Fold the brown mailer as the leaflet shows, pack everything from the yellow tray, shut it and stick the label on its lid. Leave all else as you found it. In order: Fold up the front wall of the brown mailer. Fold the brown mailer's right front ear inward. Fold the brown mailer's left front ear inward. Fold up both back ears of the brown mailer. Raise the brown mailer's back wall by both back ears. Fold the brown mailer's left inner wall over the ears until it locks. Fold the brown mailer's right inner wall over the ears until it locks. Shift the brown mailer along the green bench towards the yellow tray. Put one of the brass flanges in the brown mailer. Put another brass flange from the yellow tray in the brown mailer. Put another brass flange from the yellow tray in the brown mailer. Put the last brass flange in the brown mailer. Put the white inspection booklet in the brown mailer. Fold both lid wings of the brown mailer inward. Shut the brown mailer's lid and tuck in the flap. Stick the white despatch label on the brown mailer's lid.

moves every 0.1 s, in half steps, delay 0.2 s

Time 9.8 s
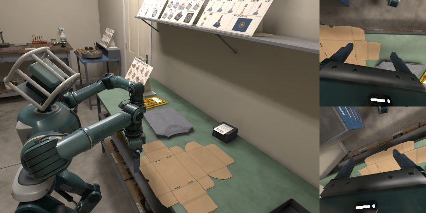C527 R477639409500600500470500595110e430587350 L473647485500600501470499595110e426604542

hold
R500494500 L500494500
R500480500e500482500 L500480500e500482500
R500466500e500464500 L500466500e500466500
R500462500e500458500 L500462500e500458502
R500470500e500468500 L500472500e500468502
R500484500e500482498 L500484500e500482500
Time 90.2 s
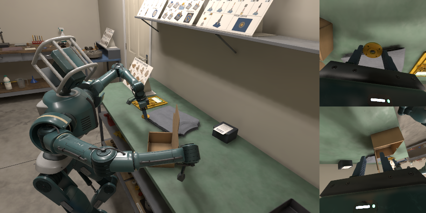C527 R527653432494570571400494497040e456620386 L480668543521598504477501597055e431604605

L562486413500518500500e572468429
L580488430498520500500e562480430
L591488436498520498500
L588490433498518498500
L571492421500514498500
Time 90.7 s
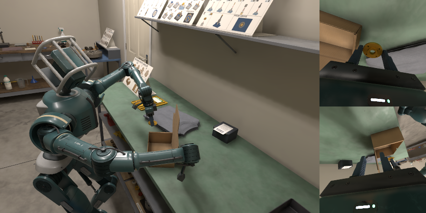C527 R527653432494570571400494497040e456620386 L495665522520598501492501600055e447598589

L549496408500508498500
L530498397
L521500390e535496402
L515500385e530500395
L515504391e524508398
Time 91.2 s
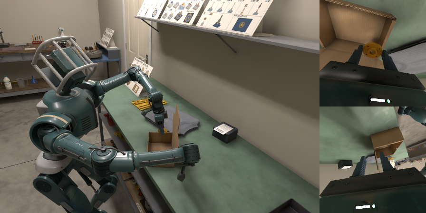C527 R527653432494570571400494497040e456620386 L508664498521598499501500600055e461598567

L513522405498502500500e520520408
L514542427
L514572459
L512594483
L508598497
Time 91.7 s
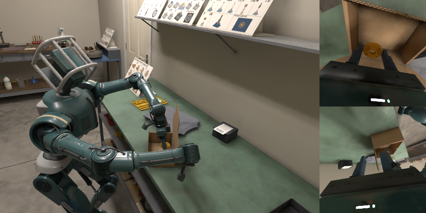C527 R527653432494570571400495497040e456620386 L512674472521598499502501600055e468605539

L506588501500500498510
L502552502500500498509
hold
L501504504
hold
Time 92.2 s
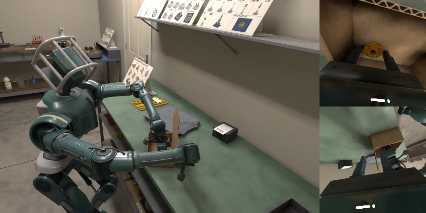C527 R527653432494570571400495497040e456620386 L513691472522598499502501600064e470614537

hold
L497456504
L493410505
L491390509
L489404521500500502514e484442526
L489432549e485454548
L490460577
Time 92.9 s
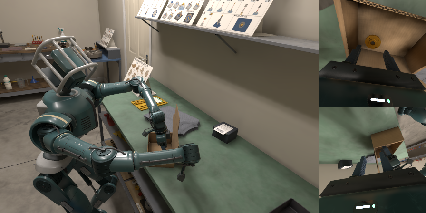C527 R527653432494570571400494497040e456620386 L512675473522598499501501600064e468606540

L489480599
L489490610
L489494612
L485496611
L470498601502496500500e454494587
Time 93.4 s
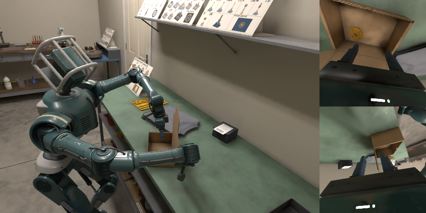C527 R527653432494570571400494497040e456620386 L509665494521598498501502600078e463598561

L452500588502492500500e449492580
L428502569502488500500e448494574
L410506555500486500500e449500566
L399510549500484502500e445500561
L400510551502482502500
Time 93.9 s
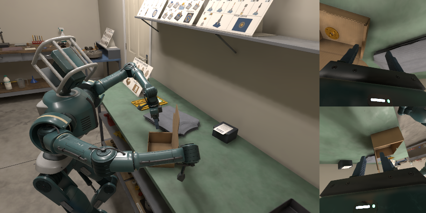C527 R527653432494570571400494497040e456620386 L498664519522598500497501600078e451598584

L415508561502482502500
L433510576502484500500
L457512593500486500500
L474510607500488502500
L481510614502488502500
